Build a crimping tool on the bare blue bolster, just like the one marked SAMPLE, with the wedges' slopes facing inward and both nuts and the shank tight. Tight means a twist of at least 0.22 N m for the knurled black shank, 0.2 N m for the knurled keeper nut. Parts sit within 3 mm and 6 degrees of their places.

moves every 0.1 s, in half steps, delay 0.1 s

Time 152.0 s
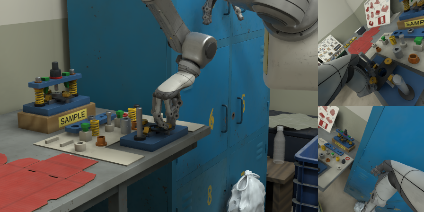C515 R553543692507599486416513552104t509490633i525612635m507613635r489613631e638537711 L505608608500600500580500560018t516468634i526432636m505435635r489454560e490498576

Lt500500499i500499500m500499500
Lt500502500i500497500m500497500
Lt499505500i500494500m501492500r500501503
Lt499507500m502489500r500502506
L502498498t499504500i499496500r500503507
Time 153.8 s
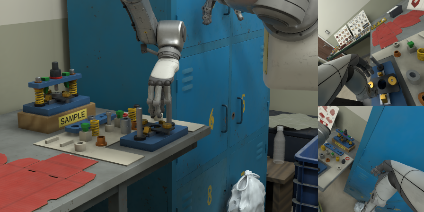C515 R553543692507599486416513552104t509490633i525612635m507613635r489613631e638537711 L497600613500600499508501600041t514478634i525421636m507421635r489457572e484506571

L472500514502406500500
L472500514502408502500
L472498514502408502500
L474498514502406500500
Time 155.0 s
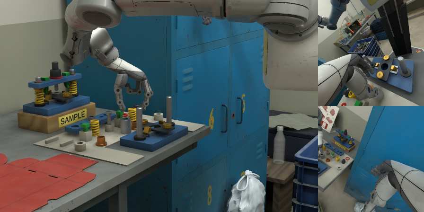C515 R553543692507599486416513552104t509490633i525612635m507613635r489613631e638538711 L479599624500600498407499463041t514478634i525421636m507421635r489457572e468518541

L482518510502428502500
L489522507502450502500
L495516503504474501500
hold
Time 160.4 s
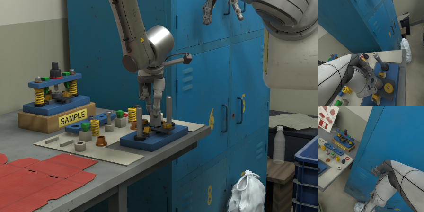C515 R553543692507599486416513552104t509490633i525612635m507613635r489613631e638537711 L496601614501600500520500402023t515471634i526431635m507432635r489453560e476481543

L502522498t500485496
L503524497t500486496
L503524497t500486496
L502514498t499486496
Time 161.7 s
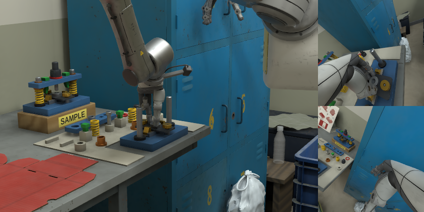C515 R553543692507599486416513552104t509490633i525612635m507613635r489613631e638537711 L496608614501600501520500402026t515472634i526429636m507431635r489453560e474488544

L499454504502496500500t500503500i500497500m500496500e516456500
L491440525500488500500t499506500i500493500m500491500r500501503e531440518
L480438548500480500500t500501500i500498500m500497500r500503506e532448526
L471464572500470500500t500502500i500497500m500496500r500503507e534472554
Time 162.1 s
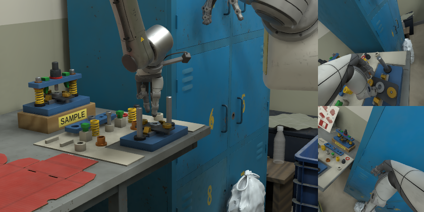C515 R553543692507599486416513552104t509490633i525612635m507613635r489613631e638537711 L494596620501600501528500404036t514476634i526424636m507424635r489455563e479477546

L462496586500462502500t500499500r500502507e536500580
L460514595500458502500e534522587
L460520595500458502500r500500503e528538580
L461520591500460502500e524550572
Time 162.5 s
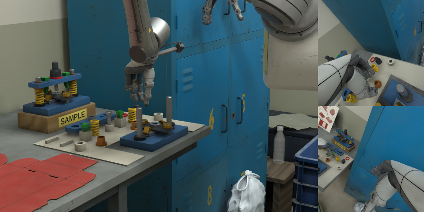C515 R553543692507599486416514552104t509490633i525612635m507613635r489613631e638537711 L486598637501600500552499414036t514476634i526423636m507423635r489457570e485478558

L465520584501464504500e521556565
L474522565501472504500e513556548
L483520543501480504500e505550530
L492512518501488504500e499534513
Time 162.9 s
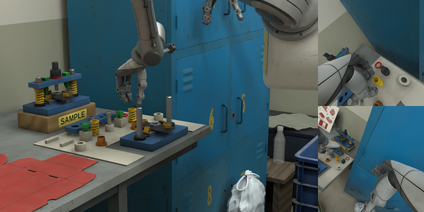C515 R553543692507599486416513552104t509490633i525612635m507613635r489613631e638537711 L479603655501600500571499430036t514475634i526423636m507423635r489457571e489490572

hold
hold
hold
L502500500
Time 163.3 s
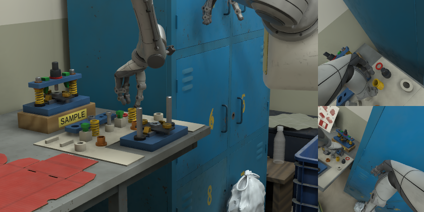C515 R553543692507599486416513552104t509490633i525612635m507613635r489613631e638537711 L478603655500600500573500432036t514475634i526423636m507423635r489457571e489492573

hold
hold
hold
L502512498e491524498
L502526500e480548492
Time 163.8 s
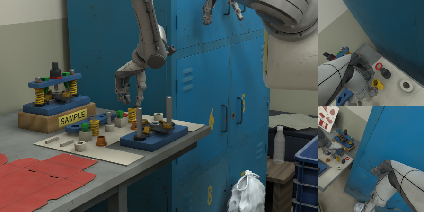C515 R553543692507599486416513552104t509490633i525612635m507613635r489613631e638537711 L478604656500600500573500431036t514475634i526423636m507423635r489457571e488494572

L500530498e479550490
L500524498e487540495
L502512498
hold
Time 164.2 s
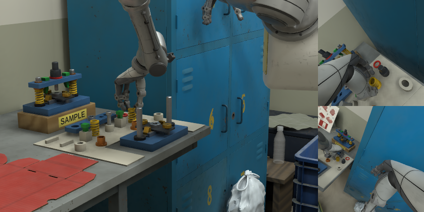C515 R553543692507599486416513552104t509490633i525612635m507613635r489613631e638537711 L478610656500600500573500432036t514475634i526423636m507423635r489457571e485501571

L503498497
Lt500498500i500502500m500501500
Lt501495500i500506500m500504500
Lm500504500
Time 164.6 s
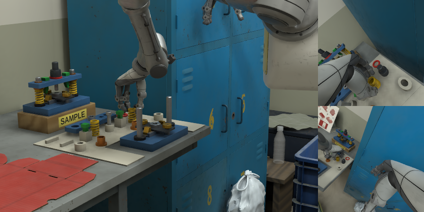C515 R553543692507599486416513552104t509490633i525612635m507613635r489613631e638537711 L478610656500600500573500431036t514475634i526424636m507423635r489457571e485501571

Lt501496500i500506500m500504500
Lt501496500i500506500m500504500
Li500506500m500504500
Lt500499500i500506500m500504500
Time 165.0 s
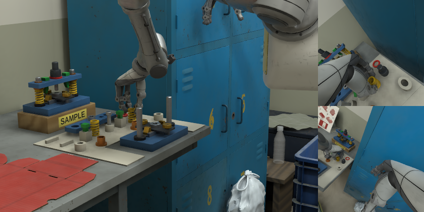C515 R553543692507599486416513552104t509490633i525612635m507613635r489613631e638537711 L478610656500600500573500432024t515470634i526431636m507428635r489457571e485502571

Lt500501500i499501499m500504500
Li499500499m500505500
Lt500496499i499504499m500500499
Lt501490498i499507499m500501499r500500499
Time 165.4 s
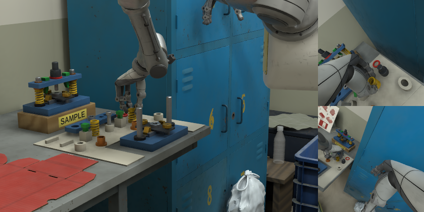C515 R553543692507599486416513552104t509490633i525612635m507613635r489613631e638537711 L478610656500600500573500432022t515471634i526433635m507433635r489457571e485501571

Lt501489498r500500497
Lt501489497i499507498m500503499
L502492498t501489497m500504499r500500497e497502497
L502482498t501489498i499508498r500500497e494500491
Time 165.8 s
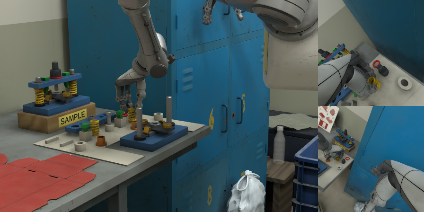C515 R553543692507599486416513552104t509490633i525612635m507613635r489613631e638537711 L478610656500600500573500431020t515469634i526434636m507432635r489457568e484502570

L507464492t501489498r500500497e490488482
L513446487t501489497r500500497
L531436473t501489497m500504498r500499497
L548436457t501487496i498508497m500505498r500499497
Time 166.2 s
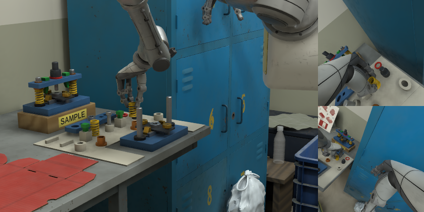C515 R553543692507599486416514552104t509490633i525612635m507613635r489613631e638537711 L479603655500600500573500432019t515469634i526435636m507432635r489456565e483498567

L560438448t501486496i498509497m500506498e505436474
L563440443t501486496r500499498e509436475
L563442443t501486496e511438477
L563444443t501486496r500499499e513440477
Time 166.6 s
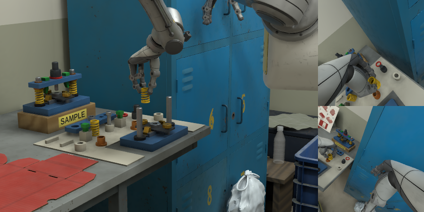C515 R553543692507599486416514552104t509490633i525612635m507613635r489613631e638537711 L492588643499600501573501432018t515468634i526435636m507432635r489455561e483482559

L562448445t501486496r500499499e516444480
L558456448t501486496i498509497e515452482
L543486462t501486496e507480494
L525516476t501486496e500508508
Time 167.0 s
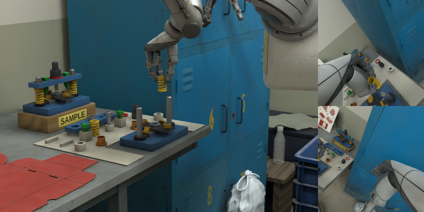C515 R553543692507599486416514552104t509490633i525612635m507613635r489613631e638537711 L504579633499600501573501431018t515468634i526435636m507432635r489454560e485473555

L512520489t501486496
Lt501486496
hold
hold
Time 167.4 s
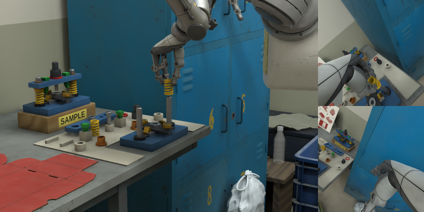C515 R553543692507599486416514552104t509490633i525612635m507613635r489613631e638537711 L507582630500600500573500432018t515468634i526435636m507432635r489454560e485475556

hold
hold
hold
L501510496501502496500
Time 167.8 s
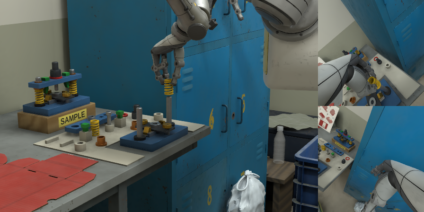C515 R553543692507599486416513552104t509490633i525612635m507613635r489613631e638537711 L507581630500600500573500432018t515468634i526435636m507432635r489454560e485475556

L501522496503502493500
L499538496
L500552498e487550517
L502564498e489560523
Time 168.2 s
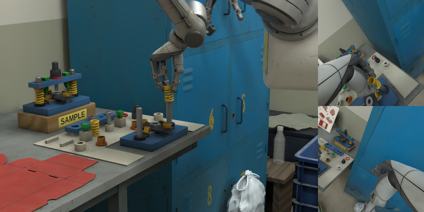C515 R553543692507599486416513552104t509490633i525612635m507613635r489613631e638537711 L506590630503600501572499431018t515468634i526435636m507432635r489454560e481483557

L503570497e489568523
L502560498t501488497m500505498e492560518
L503542497t501489497m500504498
L503520497t501488497
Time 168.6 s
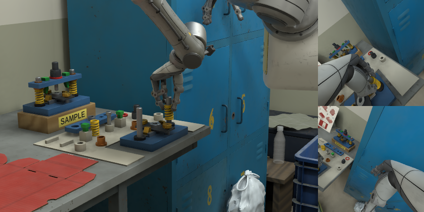C515 R553543692507599486416513552104t509490633i525612635m507613635r489613631e638537711 L507602630503600501572499431018t515468634i526435636m507432635r489454560e479493560

Lt501490497i498508497
L502498498
Lm500503499
Lt501492498i499506498m500502499
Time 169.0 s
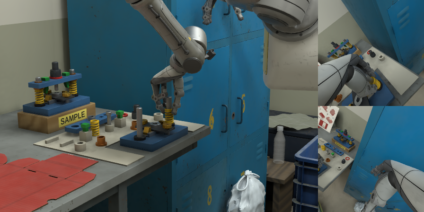C515 R553543692507599486416513552104t509490633i525612635m507613635r489613631e638537711 L507603630503600501572499431019t515469634i526436636m507433635r489454560e479496560

L501500496t500497500i500502500m500501500
Lt500501500i500499500m500499500
hold
Li499499500m500499500
Lt500501500i500499500m500499500
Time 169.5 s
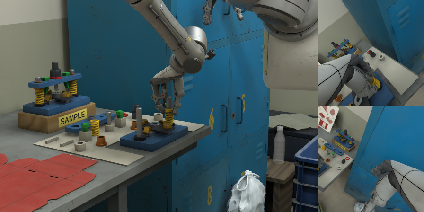C515 R553543692507599486416513552104t509490633i525612635m507613635r489613631e638537711 L507603630503600501572499431022t515471634i527434636m507431635r489454560e479496560

L500496498t500503500i500497500m500497500
L502478498t499506500i500491499m500492500r500501503
L502456498t499504500i499490499m500494500r500502506
L495432497t500501500i499494500r500502508e513438487
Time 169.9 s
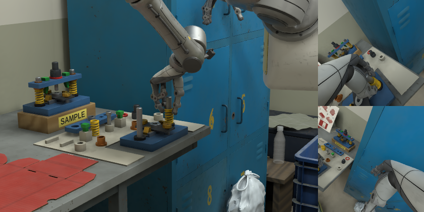C515 R553543692507599486416513552104t509490633i525612635m507613635r489613631e638537711 L507602630503600501572499431029t515474634i526430636m507428635r489454561e479495559

L485420495r500501506e515422476
L457428491t500501500i500499500m500499500r500501505
L428452487500500502500t500501500
L406484484e484488448
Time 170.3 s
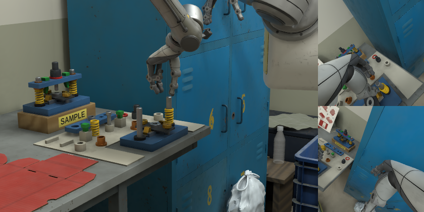C515 R553543692507599486416513552104t509490633i525612635m507613635r489613631e638537711 L502587629502600501572499431035t514475634i525424635m507424635r489456569e480481553

L398510482
L398522482498500502500
L400524481e478526466
L400524481e481526469
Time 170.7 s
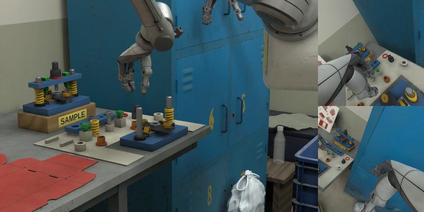C515 R553543692507599486416513552104t509490633i525612635m507613635r489613631e638537711 L481588626502600501572499431037t514476634i526423635m507423635r489457571e475481542

L402524481e482530473
L410534483500498502500e482538482
L425542486e483546489
L455548490500500502500
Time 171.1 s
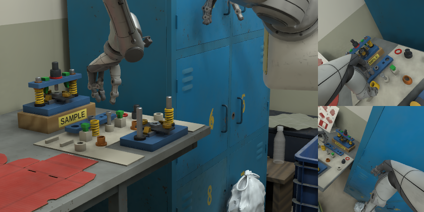C515 R553543692507599486416513552104t509490633i525612635m507613635r489613631e638538711 L457595623501600500573499431037t514476634i526423635m507423635r489457571e471490535

L478548493
L495528497
L502508498
hold
